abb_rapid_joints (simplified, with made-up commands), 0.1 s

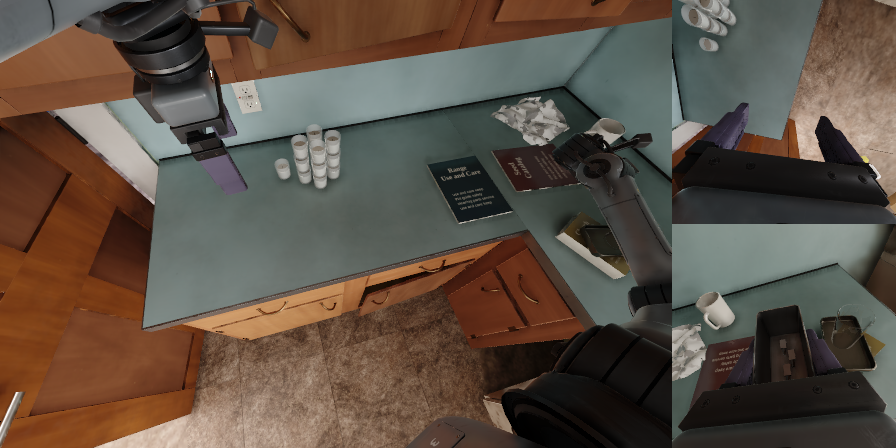R joints -33 56 47 82 -16 -88 -81, 184 -904 197, -39 -78 -49, -90 45 1, 59. L joints 145 -11 -128 65 -67 68 -122, 504 -50 473, 2 -4 -100, -96 27 -3, 94. Torso joints 764. Base. Camera 215 -36 729, 40 -27 -87, -55 -84 0
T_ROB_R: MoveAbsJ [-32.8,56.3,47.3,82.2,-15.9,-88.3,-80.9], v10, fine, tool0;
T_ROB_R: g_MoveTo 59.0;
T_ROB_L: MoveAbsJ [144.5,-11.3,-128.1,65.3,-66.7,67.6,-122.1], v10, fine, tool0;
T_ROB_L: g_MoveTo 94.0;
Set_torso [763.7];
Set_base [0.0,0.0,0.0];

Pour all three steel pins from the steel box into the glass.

T_ROB_R: MoveAbsJ [-29.8,58.8,46.5,73.2,-14.3,-90.2,-79.2], v400, fine, tool0;
T_ROB_R: g_MoveTo 49.2;
